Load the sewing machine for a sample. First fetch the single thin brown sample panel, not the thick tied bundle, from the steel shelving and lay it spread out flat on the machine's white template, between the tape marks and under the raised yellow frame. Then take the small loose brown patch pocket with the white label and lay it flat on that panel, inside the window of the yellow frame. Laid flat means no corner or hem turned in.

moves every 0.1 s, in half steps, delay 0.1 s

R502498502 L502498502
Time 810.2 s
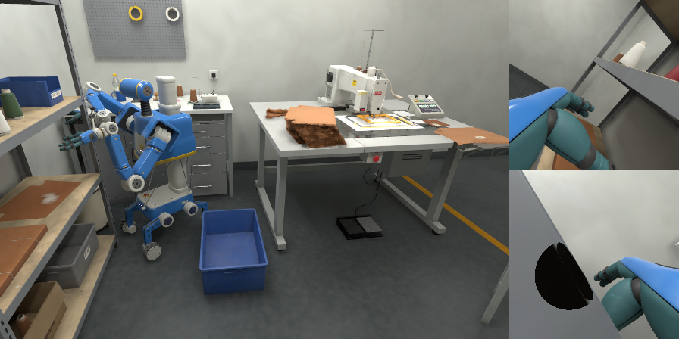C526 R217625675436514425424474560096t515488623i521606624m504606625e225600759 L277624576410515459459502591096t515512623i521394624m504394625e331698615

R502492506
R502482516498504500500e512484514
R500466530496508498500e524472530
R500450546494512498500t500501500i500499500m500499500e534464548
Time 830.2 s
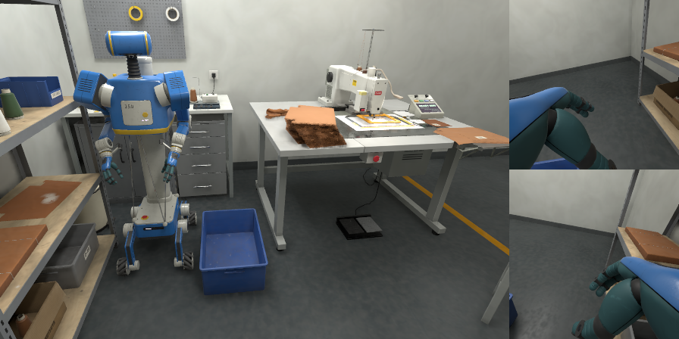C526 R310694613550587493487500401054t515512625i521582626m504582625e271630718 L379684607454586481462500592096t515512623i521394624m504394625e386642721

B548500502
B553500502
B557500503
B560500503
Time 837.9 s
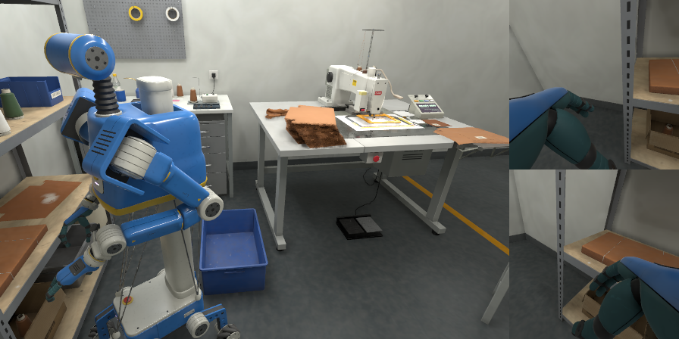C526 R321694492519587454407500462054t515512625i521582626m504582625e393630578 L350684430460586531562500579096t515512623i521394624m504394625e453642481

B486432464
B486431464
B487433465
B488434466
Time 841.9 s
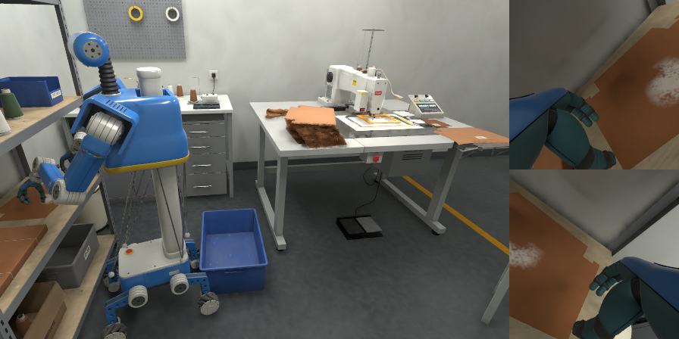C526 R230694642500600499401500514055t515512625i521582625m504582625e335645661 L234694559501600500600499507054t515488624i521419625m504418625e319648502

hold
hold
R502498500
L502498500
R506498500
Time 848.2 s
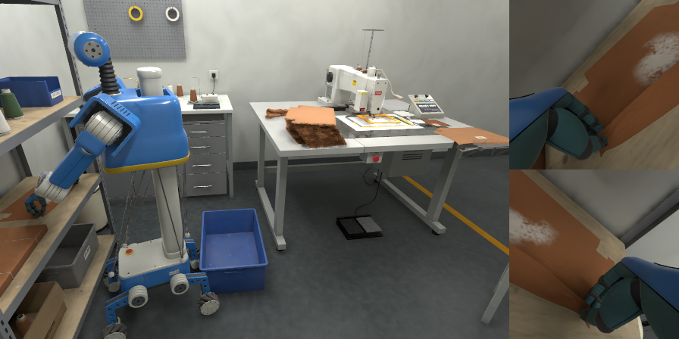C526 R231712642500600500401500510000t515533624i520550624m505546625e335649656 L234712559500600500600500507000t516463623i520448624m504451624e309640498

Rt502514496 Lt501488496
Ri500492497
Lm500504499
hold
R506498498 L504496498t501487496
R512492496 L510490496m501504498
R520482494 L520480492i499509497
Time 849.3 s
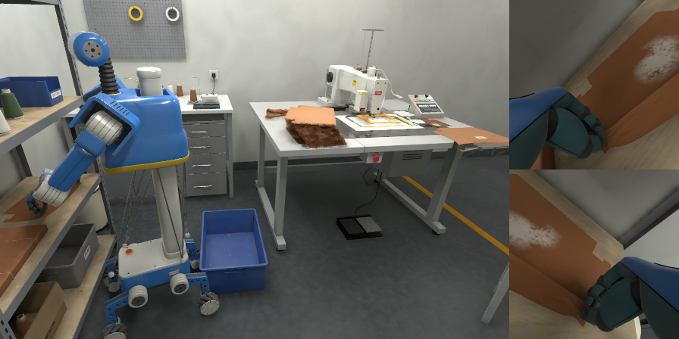C526 R237707640500600500401500510000t515533624i521548624m505546625e343647657 L240707556500600500600500508000t516463624i521449625m504453625e313641489

R564480470500492500500 L586482476500492500500i499510496e536516452
R572492466500488500500 L602492474500488500500e550524454
R574496464500488500500 L610496472500486500500e558528458
R574498464500486500500 L612498472500488500500e560526462
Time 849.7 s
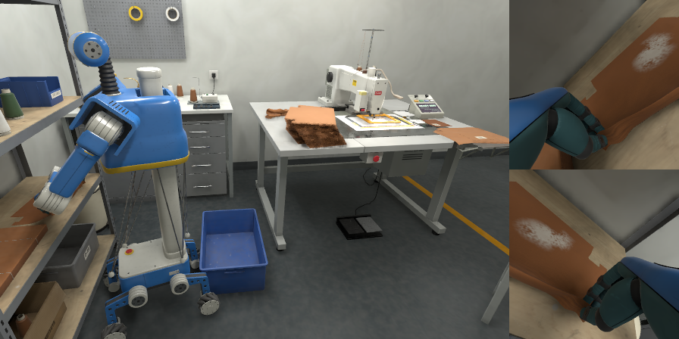C526 R249704634500600500400500504000t515533624i521548624m505546625e354643657 L257704552500600500599500513000t516463624i520449625m505453625e322645479

R574498462498488500500 L610498472498488500500t501485495e562524464
R574498462498488500500 L608498472498488498500e562520468
R572498464500488500500 L608500474500486498500e564518470
R574498464500486500500 L608500472500486500500e566516472
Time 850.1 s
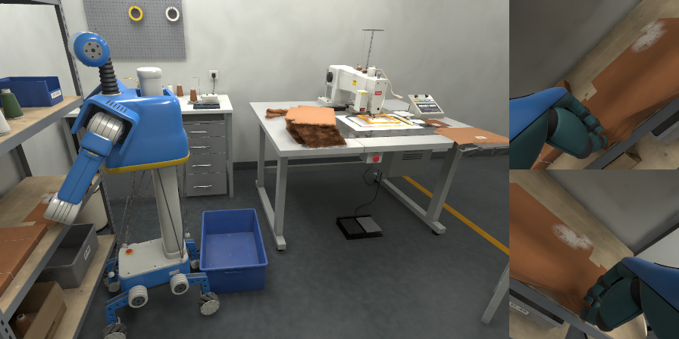C526 R263704626500600500400500496000t515533624i521548624m505546625e366638655 L278703546500600500598500521000t516463624i520449625m505453625e334649472

R572498466500486500500 L606500474500488500500e566514474
R564498468500488500500 L596498476500490500500e560510478
R550498474500492500500 L576498482500492500500e546508484
R534498482500494500500 L550498488500494500500
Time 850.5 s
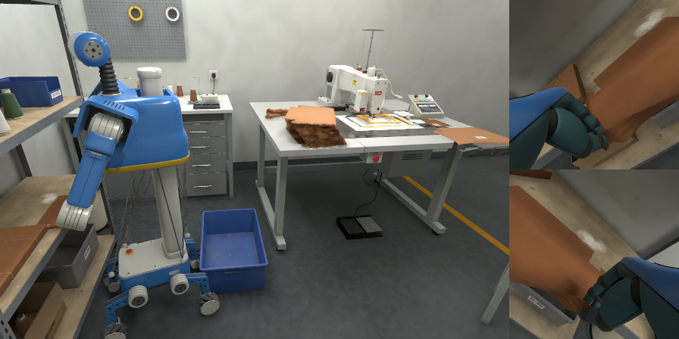C526 R276704620500600500401500488000t515533624i521548624m505546625e375633653 L297704541500600500596500529000t516463624i520449625m505453625e346651467

L524498494
hold
L500498500498500498500
hold
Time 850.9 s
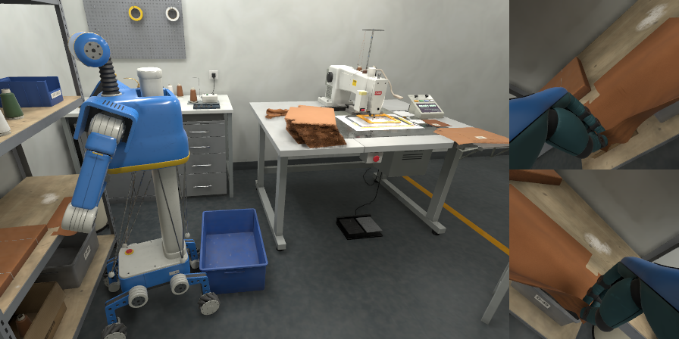C526 R279704618500600500401500486000t515533624i521548624m505546625e376632653 L302704539500600500595500531000t516463624i520449625m505453625e348652466

hold
R502498500
hold
hold
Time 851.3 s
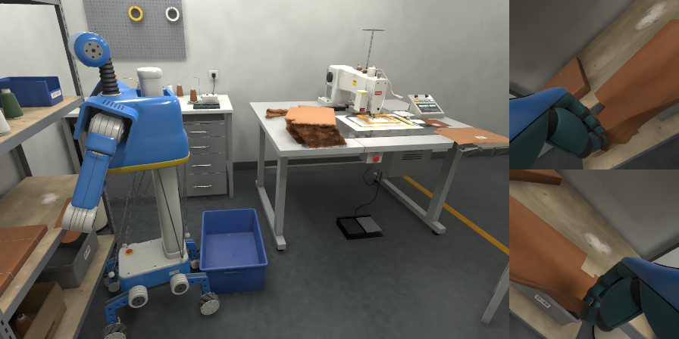C526 R279704618500600500401500486000t515533624i521548624m505546625e377632653 L302704539500600499595500531000t516463624i520449625m505453625e347652466

R500494500 L500496500
R500488500e500488500 L500488500e500488500
R502476500e500478500 L500478500e500476500
R502466500e500466500 L500466500e502464500
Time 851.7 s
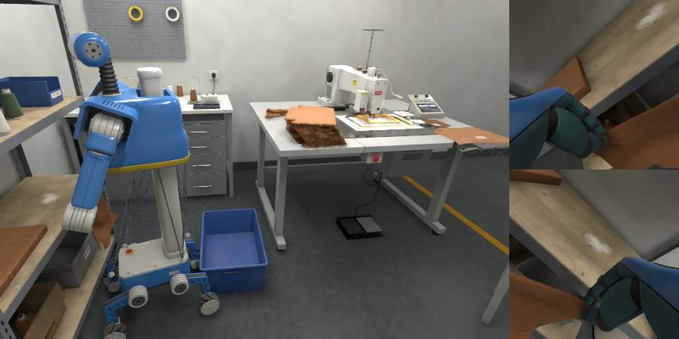C526 R279702618500600500401500486000t515533624i521548624m505546625e376630653 L301702539500600499595500531000t516463624i520449625m505453625e347650466

R502458498e500460500 L502458500e502458498
R500448498e500454500 L502448500e500454498
R500440500e500450502 L502440498e500452498
R500440500e502450504 L500442498e500452498
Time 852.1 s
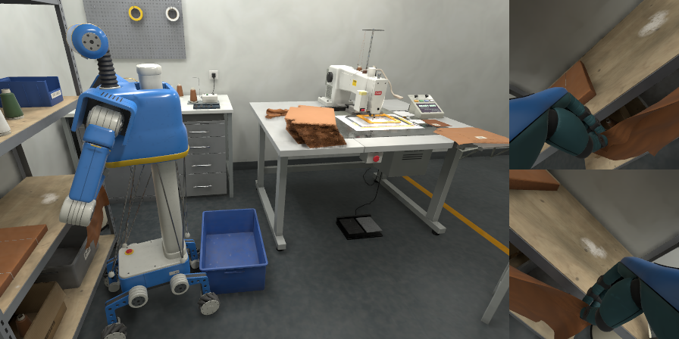C526 R279694618500600500401500486000t515533624i521548624m505546625e377621653 L301694540500600500595500531000t516463624i520449625m505453625e347641466

R502446500e500452502 L500448500e500454498
R502454498e500456500 L500456500e500454500
R502456500e500456500 L502454500e500454500
R500452500e500454500 L502452500e500454500
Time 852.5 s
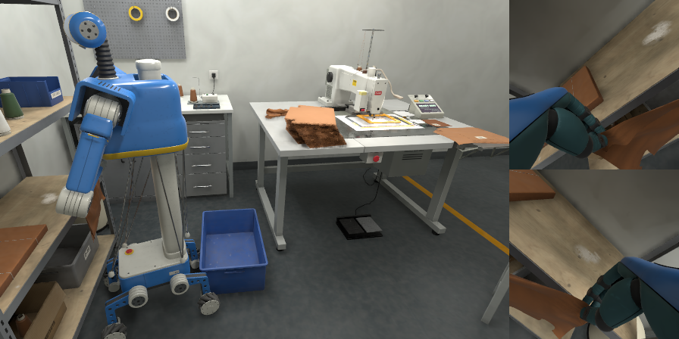C526 R279684618500600500401500486000t515533624i521548624m505546625e377612653 L301684539500600499595500531000t516463624i520449625m505453625e347632466

R500452500e500454500 L502452500e500454500
R500450500e500454500 L500452500e500454500
R502452498e500454500 L500454500e502454500
R502450498e500454500 L500452500e500454498
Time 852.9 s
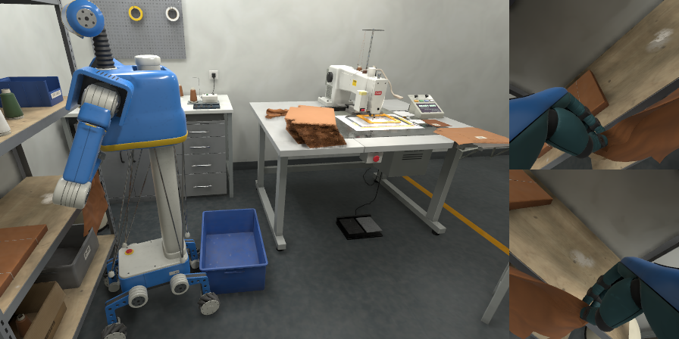C526 R279675618500600500401500486000t515533624i521548624m505546625e377603653 L301675540500600499595500531000t516463624i520449625m505453625e347623466

R502454500e500456500 L502454498e500454498
R500452500e500456500 L502450498e500454498
R500454500e500456500 L502454498e502454500
R500454498e500456500 L500454500e500454500
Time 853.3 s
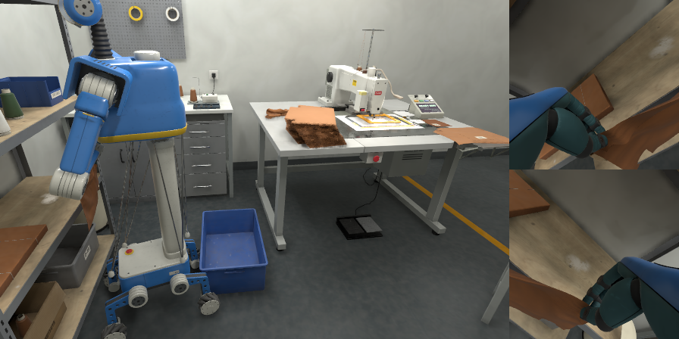C526 R279666618500600500401500486000t515533624i521548624m505546625e377594653 L301666539500600500595500531000t516463624i520449625m505453625e347614466

R502454500e500454500 L500454500e500454500
R502452500e500454500 L502452500e500454500
R502452500e500454500 L502452500e500454500
R502450500e500454500 L502452500e500454500
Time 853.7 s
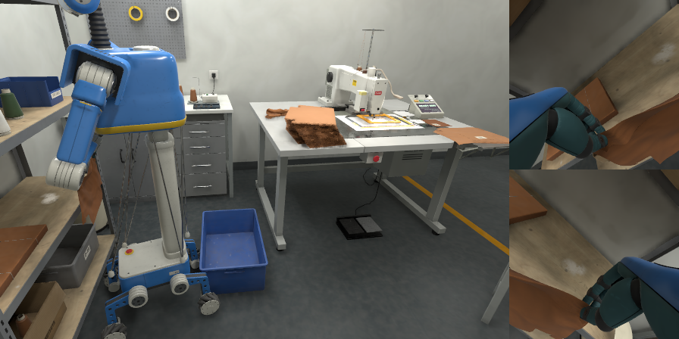C526 R279657618500600500401500486000t515533624i521548624m505546625e377585653 L301657539500600499595500531000t516463624i520449625m505453625e347606466

R502452498e500454500 L500454500e500454500
R500452500e500454500 L500452500e500454500
R500454498e498454500 L502452500e502452500
R500458500e498456498 L502458500e502452500
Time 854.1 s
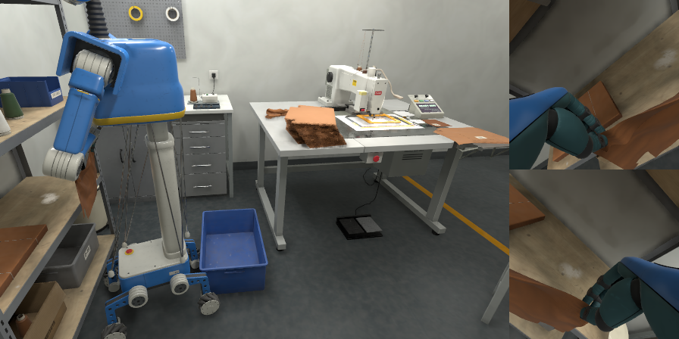C526 R279648618500600500401500486000t515533624i521548624m505546625e377576653 L301648540500600499595500531000t516463624i520449625m505453625e347597466

R502466500e498460496 L502468498e502456500
R502476500e500474498 L502478498e500470498
hold
L500494500
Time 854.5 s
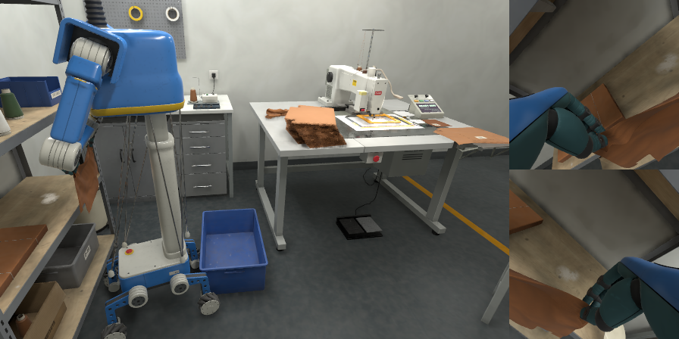C526 R279643618500600500401500486000t515533624i521548624m505546625e376570653 L301643539500600499595500531000t516463624i520449625m505453625e347590466

hold
hold
hold
hold
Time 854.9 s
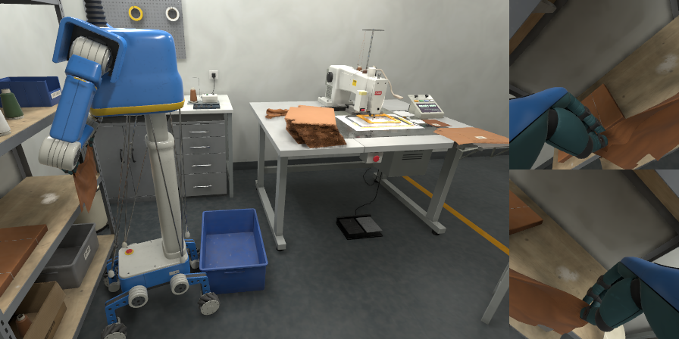C526 R279643618500600500401500486000t515533624i521548624m505546625e376570653 L301643540500600499595500531000t516463624i520449625m505453625e347591466

B500503501
B501510504
B503519509
B505528514
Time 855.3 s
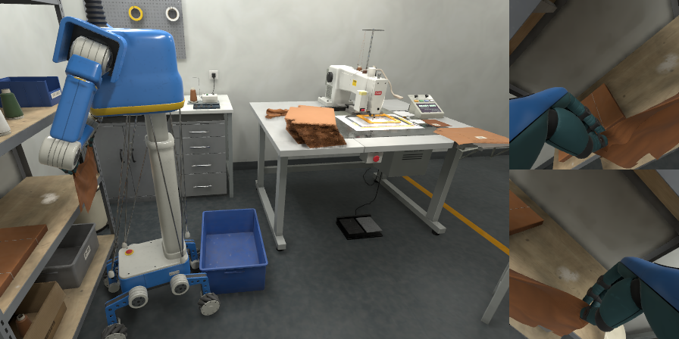C526 R279643616500600500401500485000t515533624i521548624m505546625e376570649 L302642538501600499595500532000t516463624i520449625m505453625e350590462

B506537518
B507545521
B508552525
B508558528
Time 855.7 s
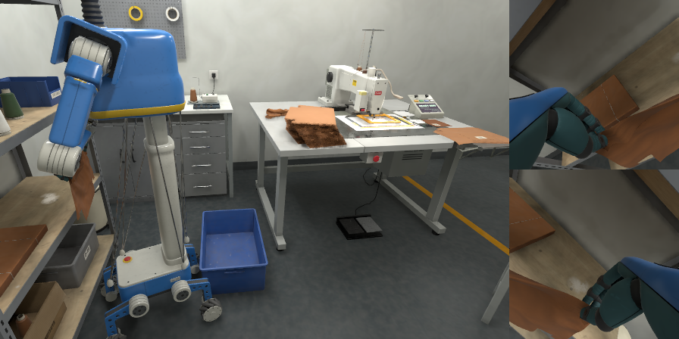C526 R280643594500600500402500479000t515533624i521548624m505546625e376571631 L308643517501600499593500537000t516463624i520449625m505453625e361590443

B508564531
B509566532
B510569533
B510569533
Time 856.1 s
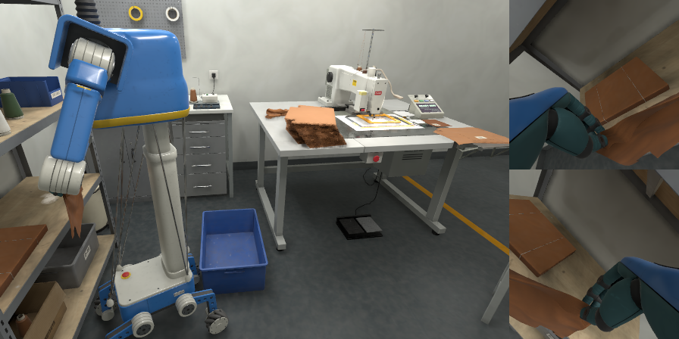C526 R286643560500600500404500470000t515533624i521548624m505546625e378571605 L320642485501600500589500545000t516463624i520449625m505453625e380590416

B509570534
B509567533
B509565531
B509560529
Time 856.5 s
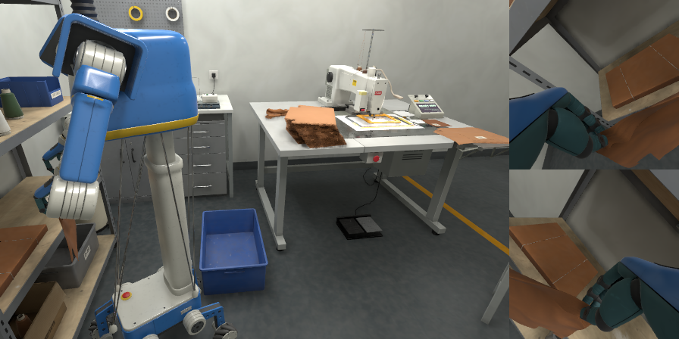C526 R295643523500600500408500461000t515533624i521548624m505546625e381570578 L337643452501600500584500554000t516463624i520449625m505453625e402591391

B508555526
B507548523
B506540520
B505532516
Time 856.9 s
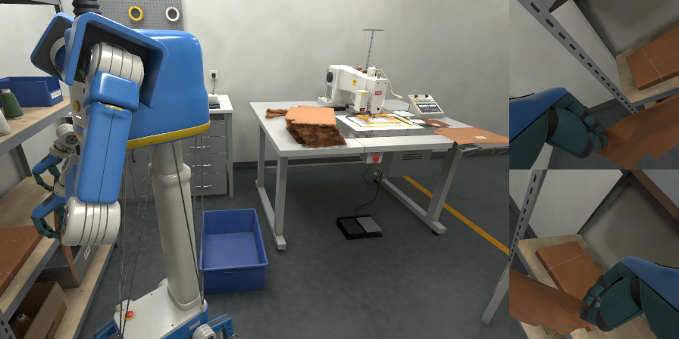C526 R305642496500600501411500454000t515533624i521548624m505546625e386570559 L352643428500600500580500560000t516463624i520449625m505453625e420591373

B503523511
B502514507
B501505502
B499502494
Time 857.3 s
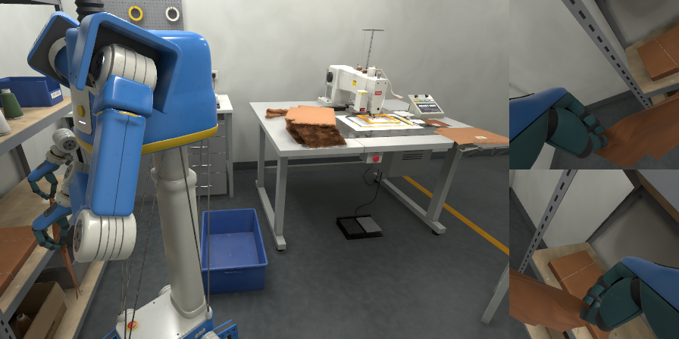C526 R309642485500600501412500452000t515533624i521548624m505546625e387570553 L358642420500600500578500563000t516463624i520449625m505453625e426591368

B498504484
B497508473
B496512463
R508494494500500500500 B494515454
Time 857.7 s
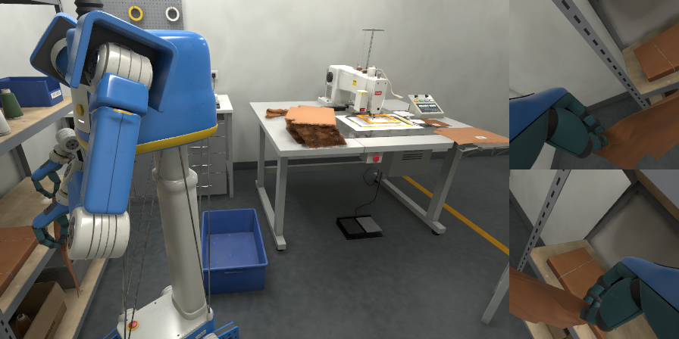C526 R311643492500600500410500457000t515533624i521548624m505546625e397570553 L356643423501600499582500558000t516463624i520449625m505453625e422591366

B493517447
B493519439
B492520432
B492521428
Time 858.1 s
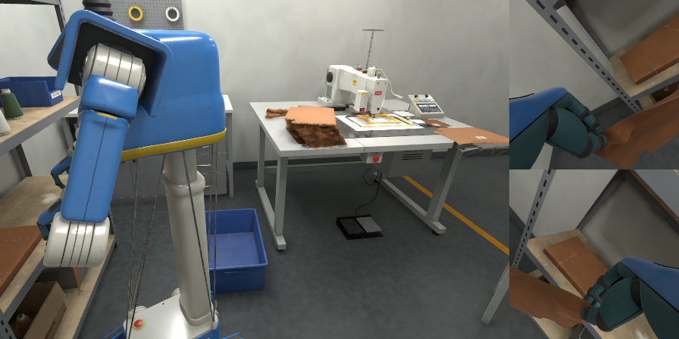C526 R325642502500600500404500472000t515533624i521548624m505546625e420570549 L358642427500600499590500544000t516463624i520449625m505453625e412590360

B492523424
B491525420
B491525419
B491525419
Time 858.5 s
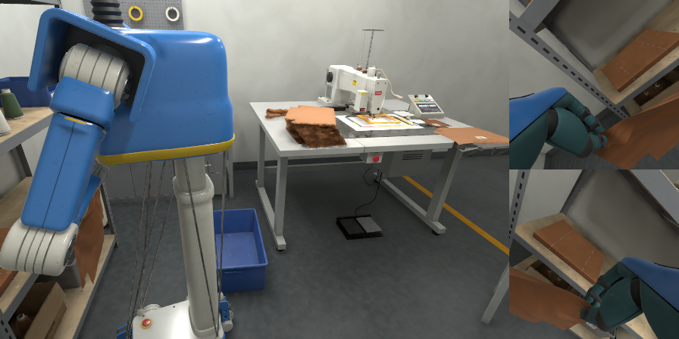C526 R345643515500600500400500495000t515533624i521548624m505546625e449570539 L360642435500600499598500522000t516463624i520449625m505453625e397591357

B491525419
L500498498502500500500 B491524421
B492523425
B493522431
